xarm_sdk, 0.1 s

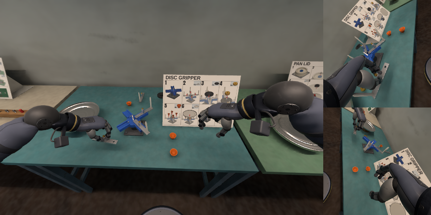R 379 -199 203, 1 0 -100, 70 71 0, 46, tips 15 16 124, 24 77 126, 6 77 125, -10 40 66, -22 39 59. L 426 238 109, 0 -1 -100, -61 79 -1, 6, tips 15 -36 124, 24 -57 126, 7 -57 125, -10 -42 56, -22 -42 51. Base. Head -3 42. Camera 133 -4 547, 74 -4 -67, -5 -100 0
right.set_servo_cartesian([379.0, -199.4, 203.2, 179.8, 0.2, 135.2])
right.set_gripper_position(406)
right.move_thumb(15.0, 16.2, 124.5)
right.move_index(24.2, 76.9, 125.7)
right.move_middle(6.2, 77.3, 125.1)
right.move_ring(-9.7, 40.1, 65.8)
right.move_little(-21.6, 38.8, 59.4)
left.set_servo_cartesian([426.1, 238.1, 109.1, -179.6, -0.1, -142.2])
left.set_gripper_position(49)
left.move_thumb(15.1, -36.2, 124.0)
left.move_index(23.9, -56.9, 125.7)
left.move_middle(6.5, -56.6, 125.0)
left.move_ring(-10.4, -42.0, 55.9)
left.move_little(-21.9, -41.5, 50.7)
base.move(0.0, 0.0, 0.0)
head.move(-2.8, 42.3)

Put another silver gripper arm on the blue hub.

right.set_servo_cartesian([379.4, -199.6, 202.9, 179.8, 0.1, 135.3])
right.set_gripper_position(404)
right.move_thumb(14.5, 16.7, 124.4)
right.move_middle(6.2, 77.4, 125.1)
right.move_ring(-9.7, 40.1, 65.9)
right.move_little(-21.4, 38.8, 59.5)
left.set_servo_cartesian([472.7, 227.8, 131.0, -179.6, -0.1, -151.2])
left.set_gripper_position(0)
left.move_thumb(16.0, -46.9, 120.7)
left.move_index(22.7, -50.9, 123.5)
left.move_middle(6.2, -52.2, 123.0)
left.move_ring(-10.6, -42.3, 55.7)
left.move_little(-21.4, -41.1, 51.5)
